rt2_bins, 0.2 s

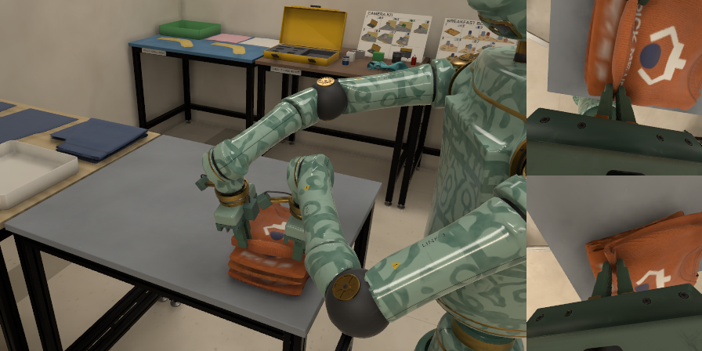R 527 -47 88, -16 -18 -97, -25 -94 22, 10. L 405 -21 87, 5 -19 -98, -25 -95 17, 7. Base. Camera 400 801 686, 9 -89 -45, -99 -12 3

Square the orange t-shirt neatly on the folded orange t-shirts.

0 128 129 131 128 128 128 234 128 129 130 128 128 128 240 128 128 128
